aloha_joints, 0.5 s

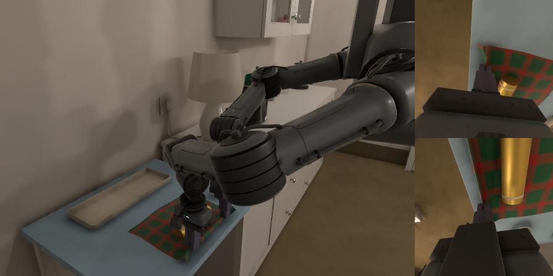R joints 77 -11 -109 70 -70 -6 95, 409 109 29, 0 1 -100, 97 -23 0, 2. L joints 68 49 -92 96 -72 -16 31, 449 278 29, 0 0 -100, 97 -24 0, 2. Torso joints 514. Base. Camera 188 866 603, 33 -87 -37, -93 -36 1
[1.187, 0.852, -1.606, 1.675, -1.264, -0.281, 0.546, 0.02, 1.348, -0.188, -1.900, 1.215, -1.222, -0.108, 1.655, 0.02, 0.514, 0.000, 0.000, 0.000]

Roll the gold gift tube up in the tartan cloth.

[1.188, 0.854, -1.605, 1.680, -1.269, -0.281, 0.549, 0.06, 1.349, -0.190, -1.897, 1.216, -1.227, -0.107, 1.659, 0.06, 0.514, 0.000, 0.000, 0.000]
